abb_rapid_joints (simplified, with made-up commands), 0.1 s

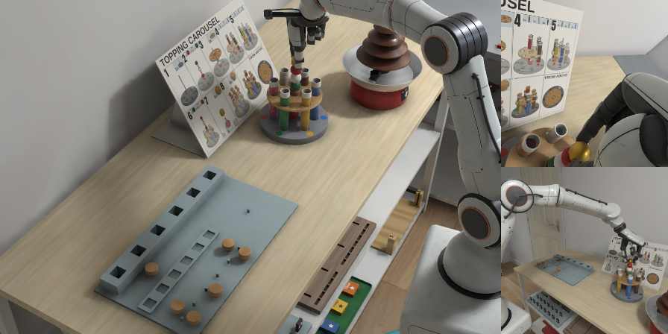R joints 32 25 80 -40 53 31, 643 -421 220, -1 0 -100, 45 -89 0, 10, tips 19 44 177, 23 88 179, 9 63 99, -14 59 88, -31 58 80. Torso joints 420. Base. Camera 114 1178 1290, 29 -70 -66, -92 -39 0
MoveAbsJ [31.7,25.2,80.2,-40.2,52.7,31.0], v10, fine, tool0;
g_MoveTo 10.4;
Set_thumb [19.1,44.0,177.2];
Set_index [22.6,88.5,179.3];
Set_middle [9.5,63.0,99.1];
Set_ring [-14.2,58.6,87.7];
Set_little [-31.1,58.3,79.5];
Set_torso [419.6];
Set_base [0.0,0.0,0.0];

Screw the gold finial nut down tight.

MoveAbsJ [31.7,25.2,80.1,-40.2,52.9,30.9], v10, fine, tool0;
g_MoveTo 13.0;
Set_thumb [21.1,41.0,176.2];
Set_index [21.6,91.5,178.3];
Set_middle [9.4,62.9,99.2];
Set_little [-30.7,58.3,79.7];
Set_base [-0.1,-0.2,0.0];
